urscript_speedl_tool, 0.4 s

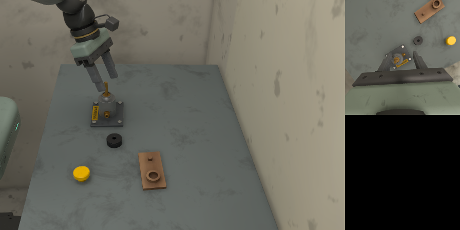R -137 543 831, 35 93 -12, -34 1 -94, 58. Base. Camera 684, 4 61 79, 100 -6 0

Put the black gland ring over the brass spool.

speedl(in_tool([0.037, 0.102, 0.110, -0.11, -0.49, 0.44]), a=5)
rq_move(121)
set_base([0.000, 0.000, 0.000])
